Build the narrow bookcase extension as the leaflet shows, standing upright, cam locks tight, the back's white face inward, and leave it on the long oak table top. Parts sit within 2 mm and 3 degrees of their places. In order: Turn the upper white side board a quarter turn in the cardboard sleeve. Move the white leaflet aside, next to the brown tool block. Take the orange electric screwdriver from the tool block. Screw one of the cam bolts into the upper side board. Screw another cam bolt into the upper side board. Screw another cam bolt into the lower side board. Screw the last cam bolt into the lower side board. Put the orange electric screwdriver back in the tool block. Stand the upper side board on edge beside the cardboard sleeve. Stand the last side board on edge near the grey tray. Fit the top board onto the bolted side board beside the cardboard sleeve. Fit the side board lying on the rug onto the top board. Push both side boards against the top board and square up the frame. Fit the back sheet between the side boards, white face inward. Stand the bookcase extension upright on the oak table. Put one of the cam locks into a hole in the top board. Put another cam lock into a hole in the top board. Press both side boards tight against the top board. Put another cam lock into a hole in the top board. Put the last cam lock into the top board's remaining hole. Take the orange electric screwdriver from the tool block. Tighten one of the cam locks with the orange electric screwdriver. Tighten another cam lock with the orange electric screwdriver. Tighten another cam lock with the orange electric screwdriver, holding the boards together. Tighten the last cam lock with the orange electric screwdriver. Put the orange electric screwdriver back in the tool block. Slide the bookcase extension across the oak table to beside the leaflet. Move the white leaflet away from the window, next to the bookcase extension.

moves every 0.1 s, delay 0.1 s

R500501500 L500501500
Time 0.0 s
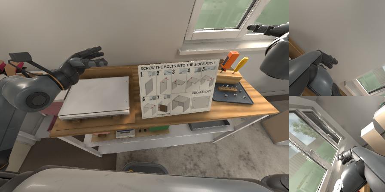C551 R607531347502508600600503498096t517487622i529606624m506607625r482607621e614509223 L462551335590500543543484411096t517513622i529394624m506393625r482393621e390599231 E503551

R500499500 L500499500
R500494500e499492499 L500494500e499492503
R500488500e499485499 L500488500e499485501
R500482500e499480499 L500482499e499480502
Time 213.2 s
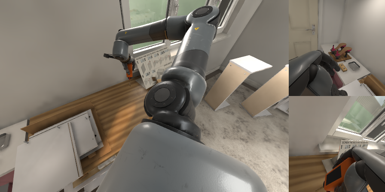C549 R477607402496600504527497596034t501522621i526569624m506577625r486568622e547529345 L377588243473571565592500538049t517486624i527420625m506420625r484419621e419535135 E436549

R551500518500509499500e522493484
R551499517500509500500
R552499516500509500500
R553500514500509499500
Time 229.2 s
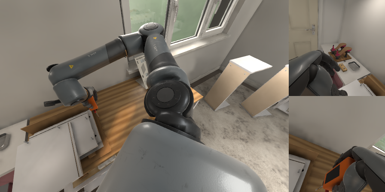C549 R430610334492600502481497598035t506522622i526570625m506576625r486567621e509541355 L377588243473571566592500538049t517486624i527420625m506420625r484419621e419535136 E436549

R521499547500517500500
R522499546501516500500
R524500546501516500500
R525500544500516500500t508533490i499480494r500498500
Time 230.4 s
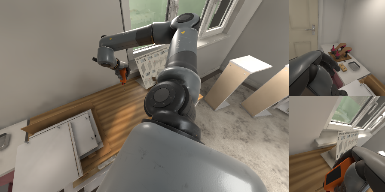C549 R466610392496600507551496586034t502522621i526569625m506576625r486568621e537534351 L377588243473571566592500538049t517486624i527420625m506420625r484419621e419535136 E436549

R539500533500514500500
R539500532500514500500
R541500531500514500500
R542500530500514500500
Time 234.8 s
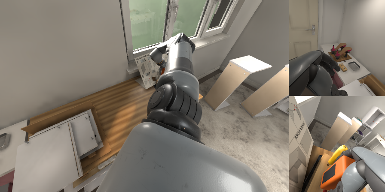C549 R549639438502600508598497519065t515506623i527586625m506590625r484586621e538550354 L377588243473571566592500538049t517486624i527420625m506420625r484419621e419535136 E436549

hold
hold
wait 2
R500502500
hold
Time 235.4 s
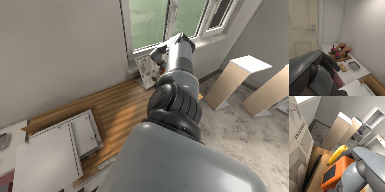C549 R549639438502600508598497519062t516507623i527586625m506586624r484586621e538550354 L377588243473571565592500538049t517486624i527420625m506420625r484419621e419535136 E436549

R500503500
hold
hold
hold
R500491501
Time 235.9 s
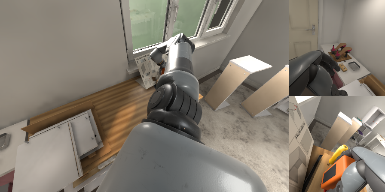C549 R549640438502600508598497519062t516507623i527586625m506586624r484586621e538550354 L377588243473571566592500538049t517486624i527420625m506420625r484419621e419535136 E436549

R500480501
R501468501
R501461499
R501456499
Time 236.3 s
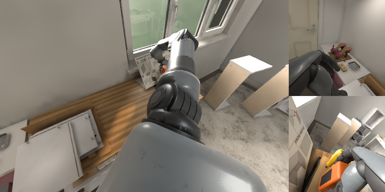C549 R549632439502600508598497519062t516507623i527586625m506586624r484586621e540545352 L377588243473571565592500538049t517486624i527420625m506420625r484419621e419535136 E436549

R497459499500499500500t500502500i500498500m500498500r500498500
R482475493499496500500t500504500i500499500m500499500
R465494486498492501500t501509500i500496500m500498500r500496500
R455508483497490501500t500502500m500497500
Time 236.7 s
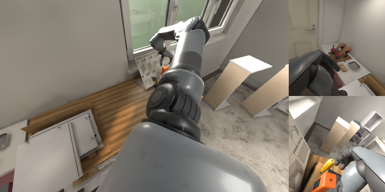C549 R546615437502600508598497522060t517509623i527585625m506585624r484585621e544536349 L377588243473571566592500538049t517486624i527420625m506420625r484419621e418535136 E436549

R451515482497490501500t500506500i500496500r500497500
R450517480497490501500t500499500i500499500
R452516478498489502500t500502500i500499500r500498500
R452514477498488502500t500507500i500496500m500498500
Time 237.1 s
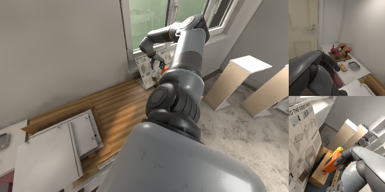C549 R526620429499600504593499536051t517514623i527582625m506582624r484582621e544535349 L377588243473571565592500538049t517486624i527420625m506420625r484419621e419535136 E436549

R452512475498488502500t500501500i500499500m500500501
R452509473499489502500t500498500i500499500m500498500
R453508472500488503500m500499500
R454506471500488503500
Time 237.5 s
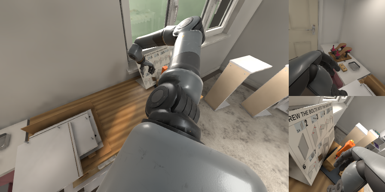C549 R504625418496600501585503552048t517516624i527580625m506582625r484581621e541536351 L377588243473571565592500538049t517486624i527420625m506420625r484419621e418535136 E436549

R456503470500488503500
R457501468501487503500
R458500467501487504500
R459498465501487505500
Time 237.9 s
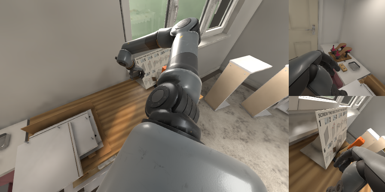C549 R484627405492600501574506567050t517514624i527580625m506581624r484581621e539537351 L377588243473571565592500538049t517486624i527420625m506420625r484419621e419535136 E436549

R461496464502487505500
R462494462503487505500e494496501
R463492462503487505500
R465490461503487506500
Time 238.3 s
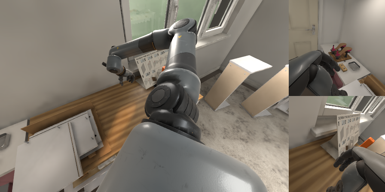C549 R466625389484599501558508581050t517514624i527580625m506581624r484581621e536537352 L377588243473571565592500538049t517486624i527420625m506420625r484419621e419535136 E436549

R468490459503487506500
R470488458503487507500
R472486457504487508500
R475484457504486509500
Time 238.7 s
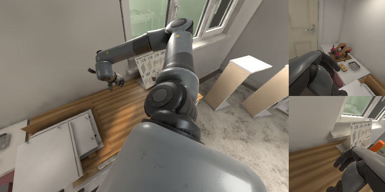C549 R451620372475597502540508591050t517514624i527580625m506581624r484581621e534537353 L377588243473571565592500538049t517486624i527420625m506420625r484419621e419535136 E436549

R477484456504486509500
R480484456504487509500
R483482456503487509500
R486482457503487510500
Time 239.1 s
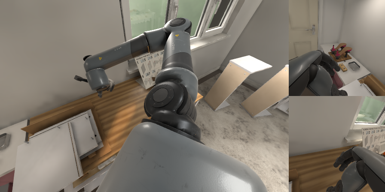C549 R440612352462592502520506598050t517514624i527580625m506581624r484581621e531537354 L377588243473571565592500538049t517486624i527420625m506420625r484419621e419535136 E436549

R488482458503488510500
R490483460503489509500
R492485465503490509500e494495500
R494489474502492507500
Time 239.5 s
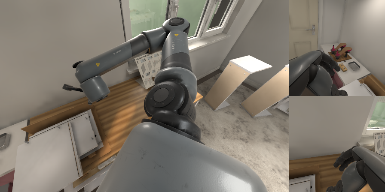C549 R434603334449586498501503600050t517514624i527580625m506581624r484581621e529537354 L377588243473571565592500538049t517486624i527420625m506420625r484419621e418535136 E436549

R495493482501494504500
R498497491501497502500
R499500497
R500501500
